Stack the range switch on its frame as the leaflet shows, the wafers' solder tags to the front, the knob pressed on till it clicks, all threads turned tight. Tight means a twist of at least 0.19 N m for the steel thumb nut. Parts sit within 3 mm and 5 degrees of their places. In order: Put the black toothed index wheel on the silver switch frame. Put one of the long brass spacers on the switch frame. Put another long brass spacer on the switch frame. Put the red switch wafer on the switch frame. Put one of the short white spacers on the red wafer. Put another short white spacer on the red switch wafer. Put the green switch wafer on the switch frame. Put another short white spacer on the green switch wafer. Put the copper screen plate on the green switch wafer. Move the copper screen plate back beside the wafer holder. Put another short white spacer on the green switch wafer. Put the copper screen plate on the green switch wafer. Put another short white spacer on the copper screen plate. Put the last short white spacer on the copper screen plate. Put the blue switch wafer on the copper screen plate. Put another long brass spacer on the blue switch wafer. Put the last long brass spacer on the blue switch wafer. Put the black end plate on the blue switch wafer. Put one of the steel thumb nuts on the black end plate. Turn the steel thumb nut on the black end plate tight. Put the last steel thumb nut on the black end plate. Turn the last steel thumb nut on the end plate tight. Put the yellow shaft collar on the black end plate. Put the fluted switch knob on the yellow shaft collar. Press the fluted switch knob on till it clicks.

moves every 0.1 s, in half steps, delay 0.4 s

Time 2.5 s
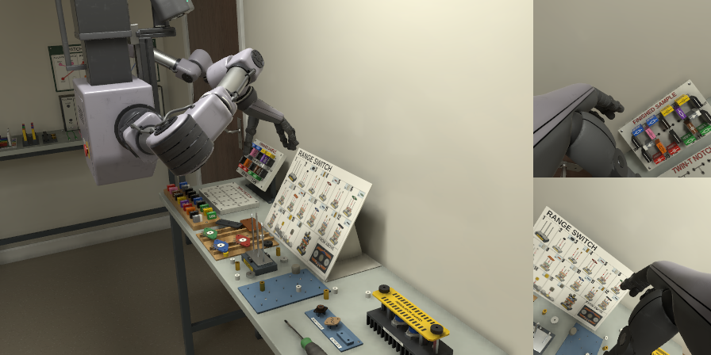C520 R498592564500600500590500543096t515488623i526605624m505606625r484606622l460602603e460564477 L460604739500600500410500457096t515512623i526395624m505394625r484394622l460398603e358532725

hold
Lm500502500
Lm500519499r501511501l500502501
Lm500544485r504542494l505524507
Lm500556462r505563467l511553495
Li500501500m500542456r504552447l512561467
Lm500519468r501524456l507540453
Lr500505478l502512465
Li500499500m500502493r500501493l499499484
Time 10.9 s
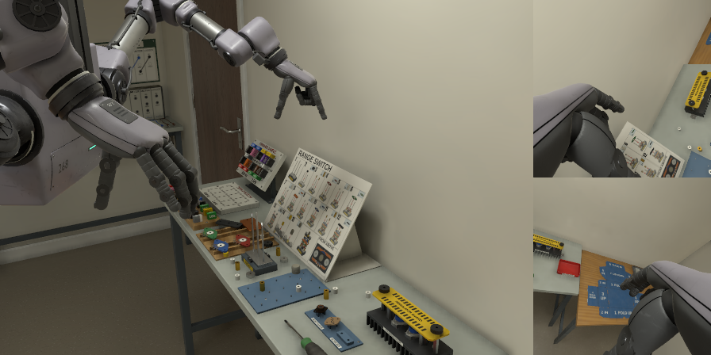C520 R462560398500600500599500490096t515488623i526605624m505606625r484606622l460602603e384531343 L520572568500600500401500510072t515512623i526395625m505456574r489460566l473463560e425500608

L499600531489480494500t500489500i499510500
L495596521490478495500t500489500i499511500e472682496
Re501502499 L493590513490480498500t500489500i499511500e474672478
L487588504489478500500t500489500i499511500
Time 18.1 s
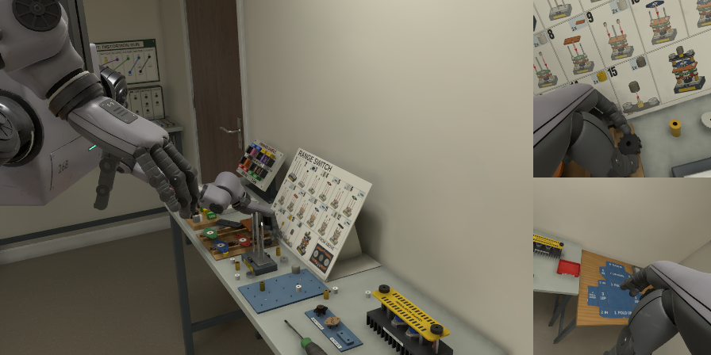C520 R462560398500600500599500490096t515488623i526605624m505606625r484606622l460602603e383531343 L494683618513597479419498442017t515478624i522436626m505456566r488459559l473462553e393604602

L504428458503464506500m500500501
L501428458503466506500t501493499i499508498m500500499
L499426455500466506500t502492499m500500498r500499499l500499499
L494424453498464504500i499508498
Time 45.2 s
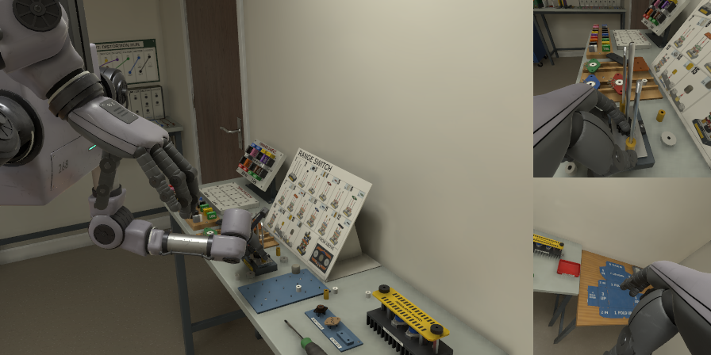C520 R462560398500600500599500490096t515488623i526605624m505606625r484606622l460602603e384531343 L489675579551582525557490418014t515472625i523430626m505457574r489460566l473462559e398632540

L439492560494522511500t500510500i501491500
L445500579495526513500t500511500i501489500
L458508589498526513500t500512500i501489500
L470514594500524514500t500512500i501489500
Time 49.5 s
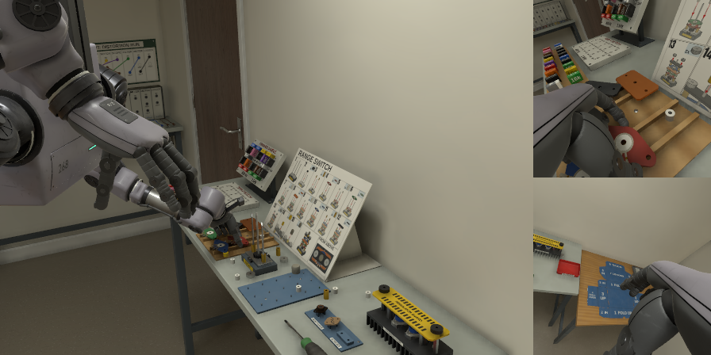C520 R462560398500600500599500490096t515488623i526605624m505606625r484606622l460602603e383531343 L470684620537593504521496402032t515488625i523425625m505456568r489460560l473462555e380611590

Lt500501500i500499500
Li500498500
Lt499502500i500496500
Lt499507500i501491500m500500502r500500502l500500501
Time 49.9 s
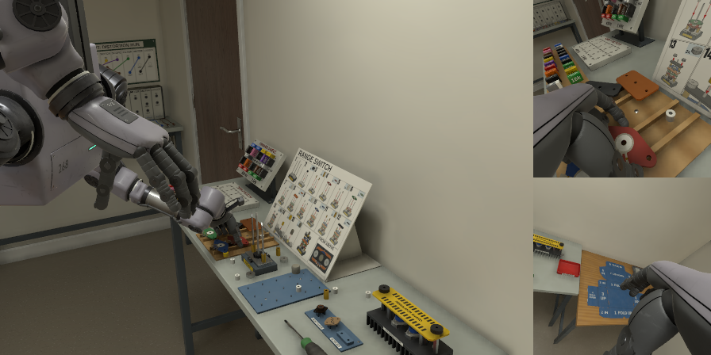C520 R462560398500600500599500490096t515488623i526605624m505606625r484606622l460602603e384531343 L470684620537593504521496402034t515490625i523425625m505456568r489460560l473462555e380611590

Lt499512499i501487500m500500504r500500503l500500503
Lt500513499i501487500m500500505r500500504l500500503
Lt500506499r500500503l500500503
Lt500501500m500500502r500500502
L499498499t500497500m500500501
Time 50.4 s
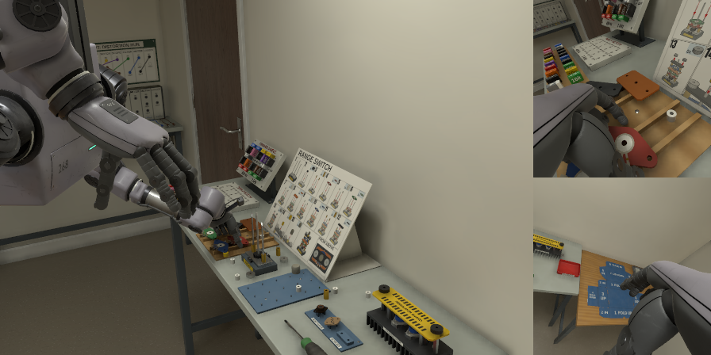C520 R462560398500600500599500490096t515488623i526605624m505606625r484606622l460602603e384531343 L470684620537593504521496402043t515495625i524418625m505456569r489460562l473462556e380611590

L493486498r500500501
L489472497500498500500i500499500
L484464498500492500500t500503500i500495500
L483468494499484501500
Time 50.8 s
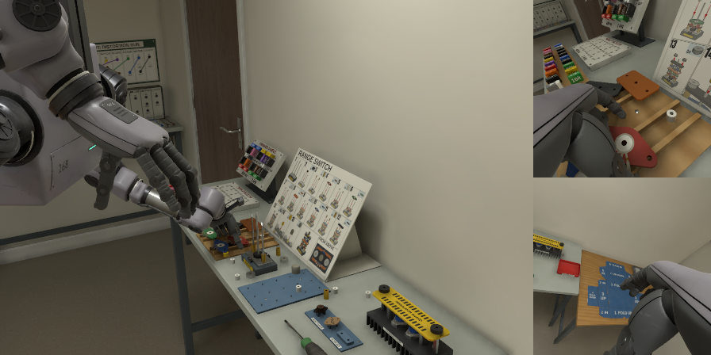C520 R462560398500600500599500490096t515488623i526605624m505606625r484606622l460602603e383531343 L470684620537593504521496402056t515503624i525407625m505457574r489460565l473462559e380611590

L485476490499474501500
L488484487499466499500
L490494487500462500500
L490500487501464501500
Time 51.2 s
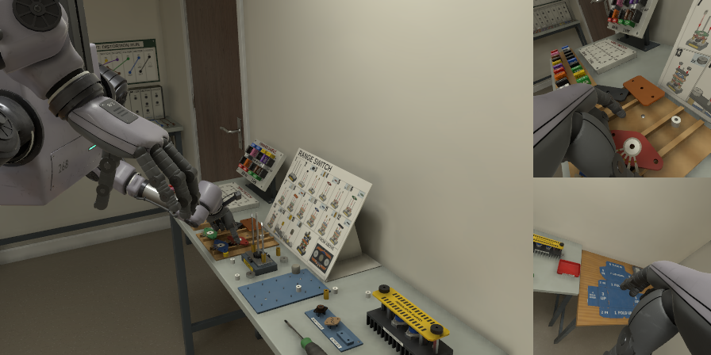C520 R462560398500600500599500490096t515488623i526605624m505606625r484606622l460602603e384531343 L467678620537593506524496403057t515503624i525405625m505457574r489460566l473462559e378607594

L495502489501470501500
L497502491500480500500
L497500497500490500500
L499500499
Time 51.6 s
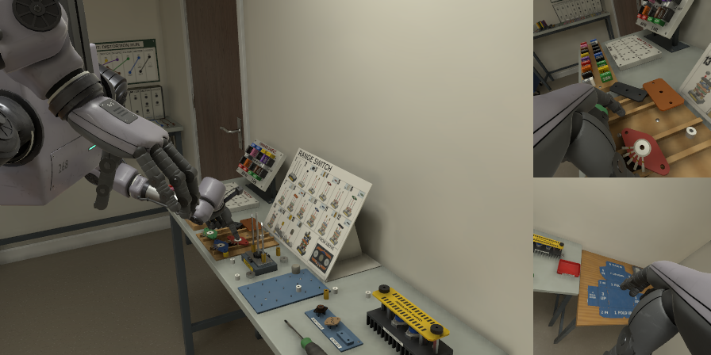C520 R462560398500600500599500490096t515488623i526605624m505606625r484606622l460602603e383531343 L464675618535593514548495412060t515504624i525403625m505457574r489460566l473462559e380610592

hold
hold
hold
L504512504500498500500
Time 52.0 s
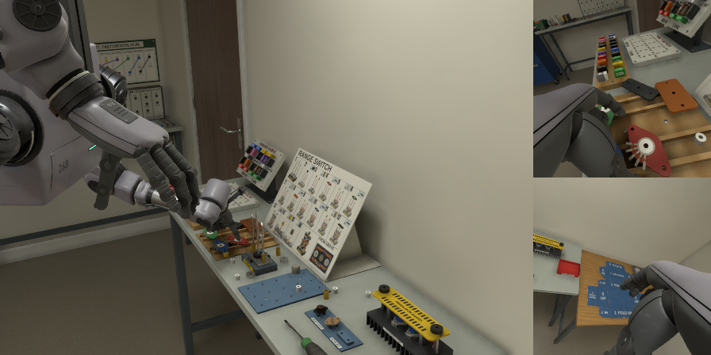C520 R462560398500600500599500490096t515488623i526605624m505606625r484606622l460602603e383531343 L464675616533593518558496419060t515504624i525403625m505457574r489460566l473462559e383614587

L507524507
L510530507
L510530507500498500500
L508526506
L507520504
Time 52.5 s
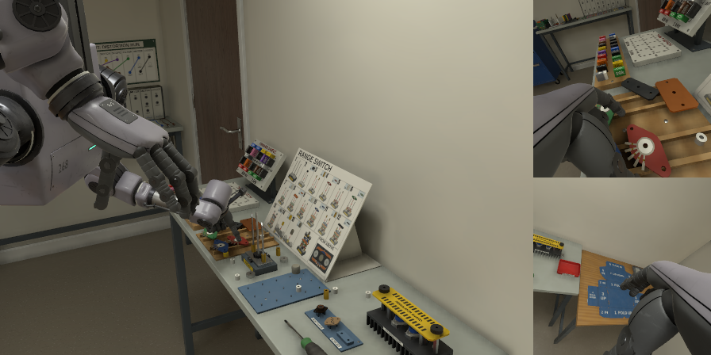C520 R462560398500600500599500490096t515488623i526605624m505606625r484606622l460602603e383531343 L464677617532593519559496419060t515504624i525403625m505457574r489460566l473462559e383615586

L503512503
hold
hold
hold
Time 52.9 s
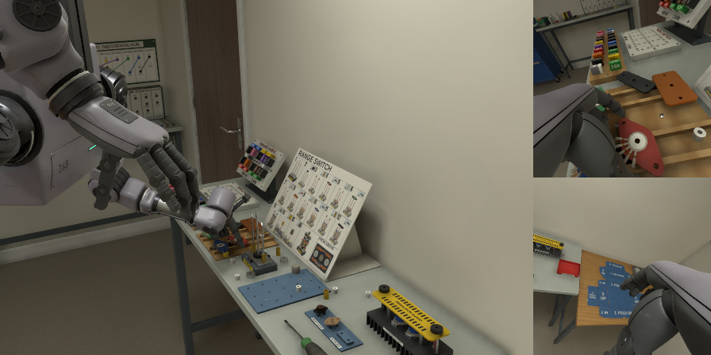C520 R462560398500600500599500490096t515488623i526605624m505606625r484606622l460602603e383531343 L466683618532593519560496420060t515504624i525403625m505457574r489460566l473462559e387618583

hold
Lt500496500i500503500
Lt500493500i499506500
Li499506500
Lt500497501
Lt500492501i499508501m500500499r500500499l500500499
Lt500499500i500502500m500500501r500501500l500500501
hold
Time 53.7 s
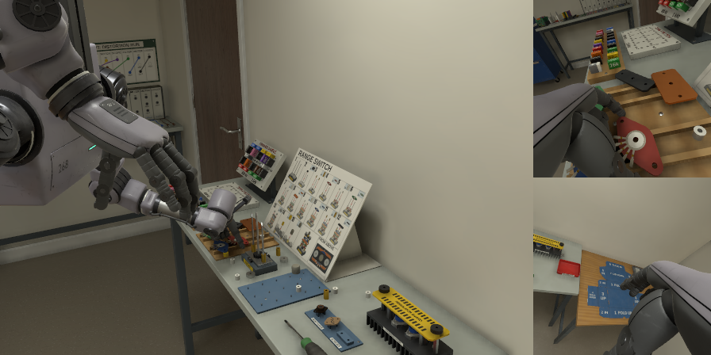C520 R462560398500600500599500490096t515488623i526605624m505606625r484606622l460602603e383531343 L466684618532593519560496420055t515501624i525406625m505457574r489460566l473462559e387619582

Lm500500501r500500501l500500501
hold
Lt500498500i500503500
Lt500495500i499506500
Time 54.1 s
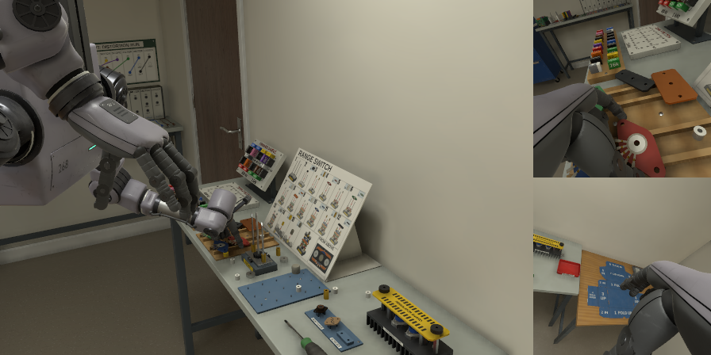C520 R462560398500600500599500490096t515488623i526605624m505606625r484606622l460602603e383531343 L466684618532593519560496420046t515495625i524412626m505457574r489460565l473462559e387619582

hold
Lt500498500i500503500
Lt501494500i500507500m500500498r500500498l500500498
Lt501489500i499511500m500500497r500500497
Lt501487500i499512500m500500497l500500497
Lt501487500i499512500m500500497r500500497
Lt500489499i499508499m500500497r500500497l500500498
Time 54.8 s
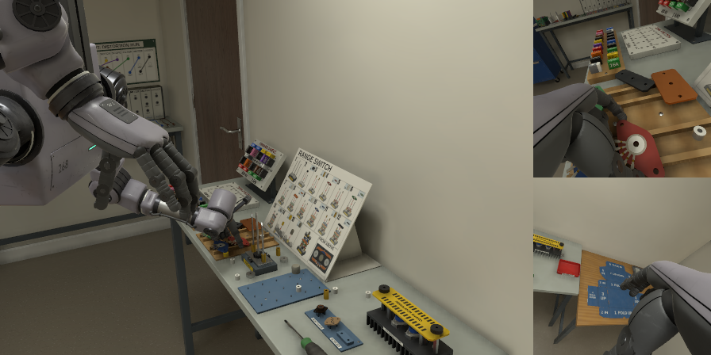C520 R462560398500600500599500490096t515488623i526605624m505606625r484606622l460602603e383531343 L466684618532593519560496420046t515495624i524413625m505457575r489460566l473462560e387619582

Lt500487499i499509499m500500497l500500498
Lt501487499m500500497r500500497l500500498
Lt501487499m500500497l500500498
Lt501488499m500500497r500499497l500499498
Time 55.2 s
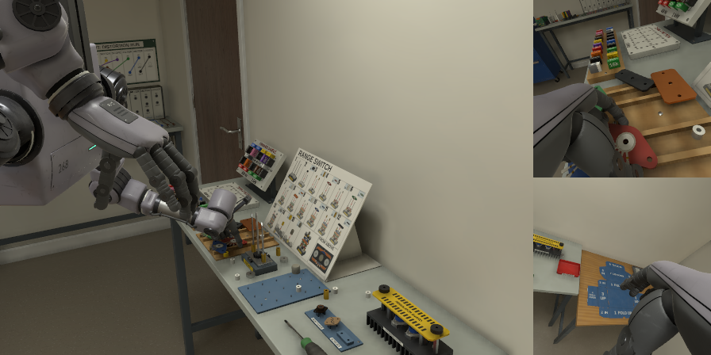C520 R462560398500600500599500490096t515488623i526605624m505606625r484606622l460602603e383531343 L466684618532593519560495420034t515489624i523423626m505456571r489460563l473462557e387619582

L497500503m500500497r500499497l500499498
L497490503501502501500m500500497l500499498
L499482501501504501500m500499498r500499498l500499498
L504486502500510500500
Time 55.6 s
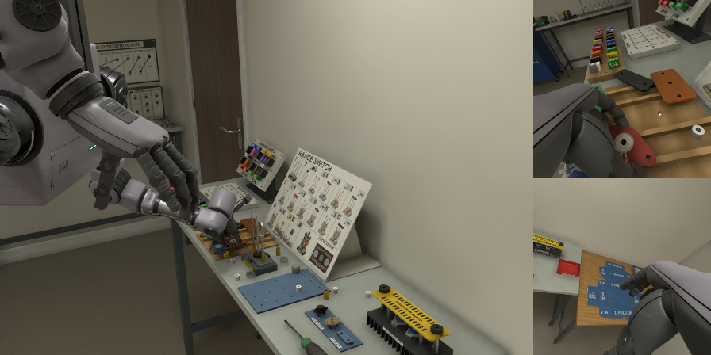C520 R462560398500600500599500490096t515488623i526605624m505606625r484606622l460602603e383531343 L467684618532593519560495420032t515488624i523425625m505456567r489460559l473462554e387619582

L507494499500516500500
L507498499500520500500t502490499i499509498m500499499r500499500l500499499
L507500499500522500500
L508500500500524500500
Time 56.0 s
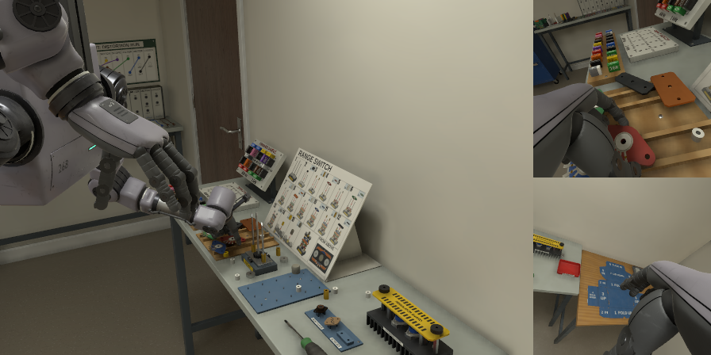C520 R462560398500600500599500490096t515488623i526605624m505606625r484606622l460602603e384531343 L466681618532593518558496419031t514486624i523424626m505456564r488458556l473461552e386618583

L510500499500524500500
L510500499500524500500
L510500499499524499500
L507498499499522499500
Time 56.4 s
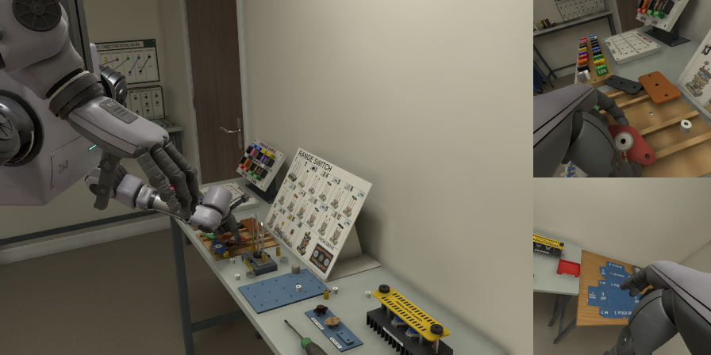C520 R462560398500600500599500490096t515488623i526605624m505606625r484606622l460602603e384531343 L468681618535593513545496411032t515486624i523424625m505455563r488457556l472460551e384616585

L507500499500522500500
L510500499500524500500
L510500499500524500500
L508498500500522500500
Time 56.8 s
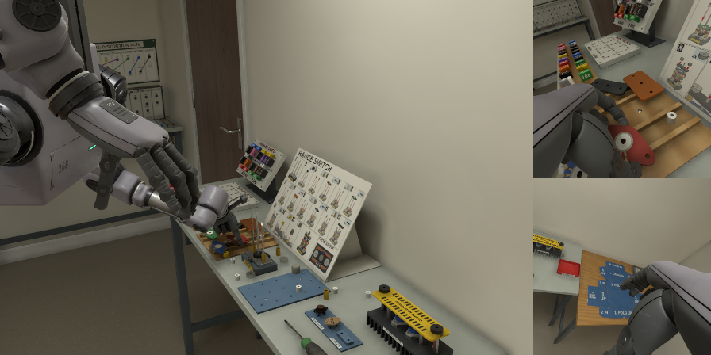C520 R462560398500600500599500490096t515488623i526605624m505606625r484606622l460602603e383531343 L470681617537593507529496404032t515486624i523424625m505455563r488457556l472460551e382613587

L508500500500524500500
L508500500500524500500
L507500499499524499500
L509500497499522499500
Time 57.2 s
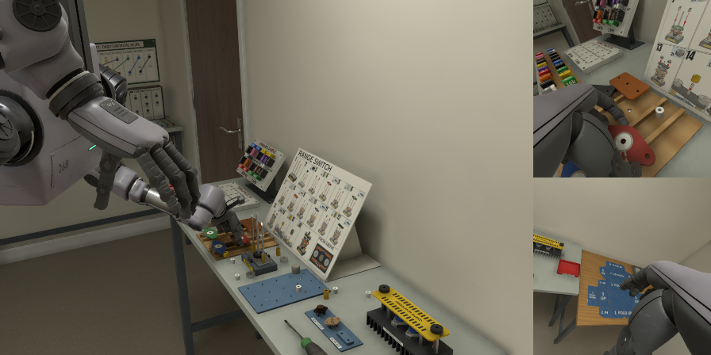C520 R462560398500600500599500490096t515488623i526605624m505606625r484606622l460602603e384531343 L472681617537593500512496401032t515486624i523424625m505455563r488457556l472460551e380610590

L510500499500522500500
L510502499500518500500
L506506500500514500500
L501512499500508500500
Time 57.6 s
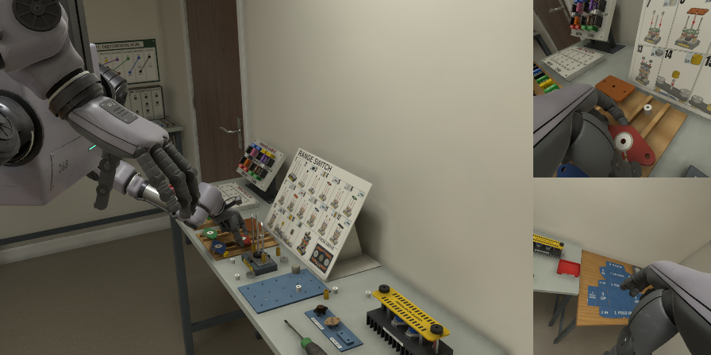C520 R462560398500600500599500490096t515488623i526605624m505606625r484606622l460602603e384531343 L474681616537593494494495400032t515486624i523424625m505455563r488457556l472460551e378607594

L500516500
hold
L500502500
L500500500
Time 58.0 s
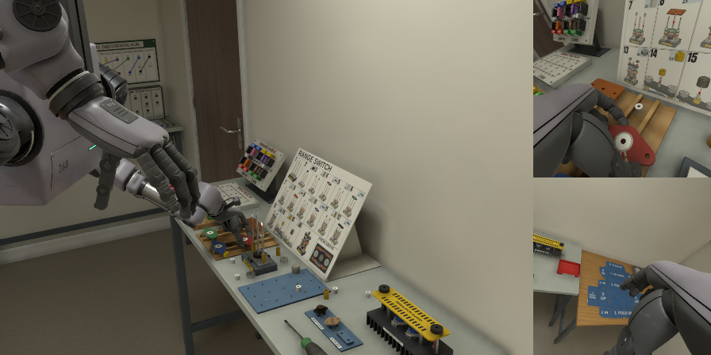C520 R462560398500600500599500490096t515488623i526605624m505606625r484606622l460602603e384531343 L476682616536593489482496402032t515486624i523424625m505455563r488457556l472460551e378605596

hold
Lt501492499i499507499
Lt501497500i500502500
Lt500501500i500499500
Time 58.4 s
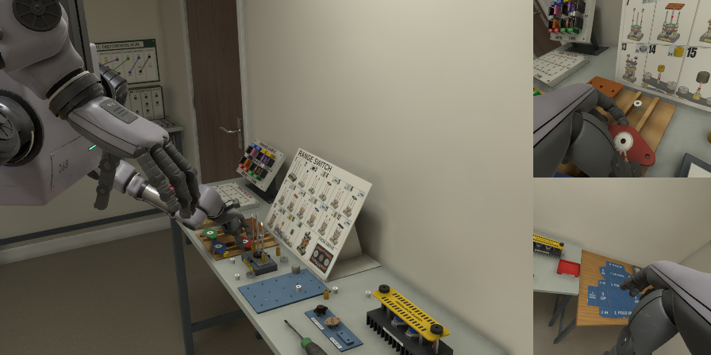C520 R462560398500600500599500490096t515488623i526605624m505606625r484606622l460602603e383531343 L476684616536593489482496402032t515486624i523424625m505455563r488457556l472460551e378606595

hold
Lt500501500
Lt500501500i500499500
Lt500503500i500497500
Lt500504500i500496500
Lt500503500m500501502r500501501l500501501
Lt500501500i500498500m500501505r500501505l500501504
L500498500m500500506r500501505l501502506
L500486500t500499500i500499500m500500506r500501505
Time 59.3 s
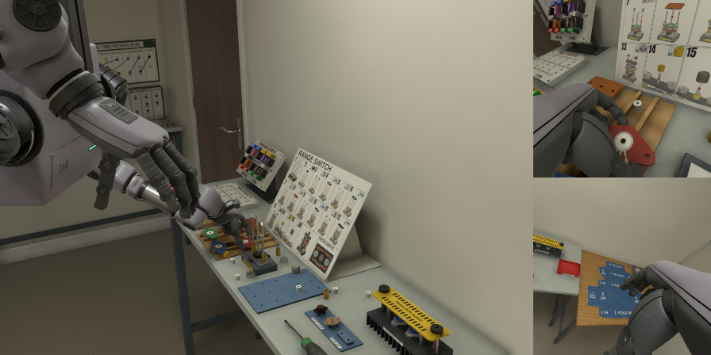C520 R462560398500600500599500490096t515488623i526605624m505606625r484606622l460602603e383531343 L476684616536593489482496402037t515489624i523421625m505455563r488457556l472460551e378606595

L500472500m500501505r500501505l500501504
L497462506499496499500m500501505r500501504l500500503
L493462507497492497500t500501500i500498500r500501503
L486468508499484496500t500505500i500494500
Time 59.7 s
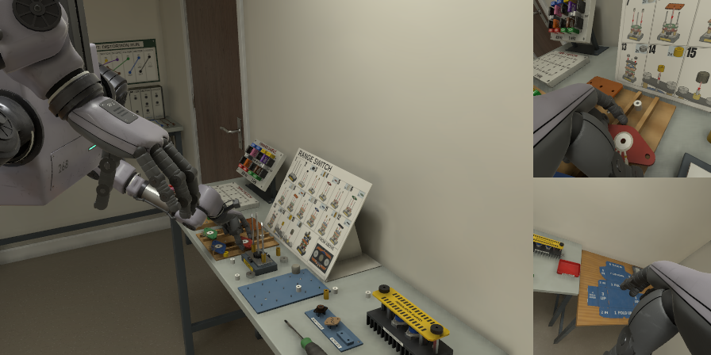C520 R462560398500600500599500490096t515488623i526605624m505606625r484606622l460602603e383531343 L476683616536593489482496402039t515491624i524418625m505455568r488459561l473462555e378606595

L479480506499476493500t500508500i501491500m500500501r500500501
L475494499499470490500t501509500i501491500
L475502494500466489500t500506500
L476508489500468489500
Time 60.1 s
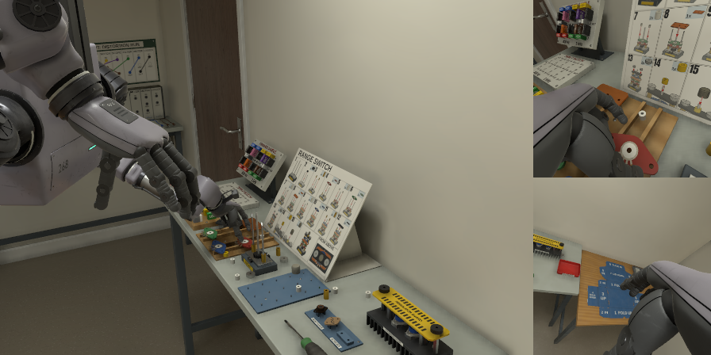C520 R462560399500600500599500490096t515488623i526605624m505606625r484606622l460602603e384531343 L475676617537592490486495401039t515491624i524417625m505456573r489460565l473462559e378599601

L476512489502470490500t500501500
L482510492502476493500
L489508494503484494500
L494504500503492497500
